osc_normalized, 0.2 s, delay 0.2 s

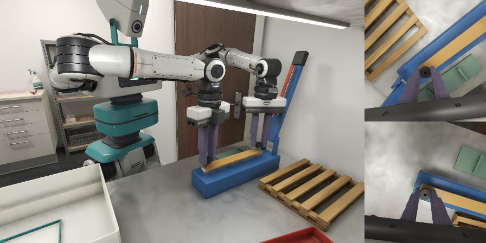R 516 -71 116, 0 0 -100, 25 97 0, 25. L 608 134 116, 0 0 -100, -81 -58 0, 26. Base. Camera 759 -511 398, -58 75 -31, 79 61 -1

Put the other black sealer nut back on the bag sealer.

[0.000, 0.001, -0.020, 0.000, 0.000, 0.000, 0.72, 0.004, 0.004, -0.020, 0.000, 0.000, 0.000, 0.72, 0.000, 0.000, 0.000]
